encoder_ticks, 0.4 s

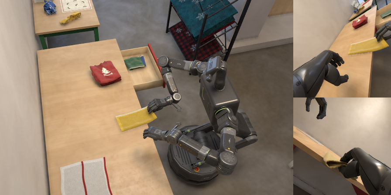R joints 79 44 -116 133 -42 -84 107, 467 -84 803, 76 20 -62, 60 16 79, 0, tips 16 43 122, 21 58 125, 4 58 124, -13 53 122, -28 55 110. L joints 132 63 -119 114 97 -33 8, 525 186 932, 18 -17 -97, -71 66 -24, 40, tips 15 -20 124, 21 -74 125, 4 -74 125, -13 -75 122, -28 -76 109. Torso joints 173. Base. Camera 796 984 2383, -16 -60 -78, -98 19 6
2944,2554,723,3558,1570,1098,3269,0,16,43,122,21,58,125,4,58,124,-13,53,122,-28,55,110,3553,2763,695,3350,3149,1667,2138,40,15,-20,124,21,-74,125,4,-74,125,-13,-75,122,-28,-76,109,173,0,0,2048

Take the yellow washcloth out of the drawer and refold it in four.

2987,2587,756,3665,1744,1090,3188,0,17,56,116,20,47,121,5,55,123,-13,53,122,-28,55,110,3554,2762,695,3350,3149,1667,2137,40,15,-19,124,21,-74,125,4,-75,125,-13,-75,122,-28,-77,109,173,0,0,2048
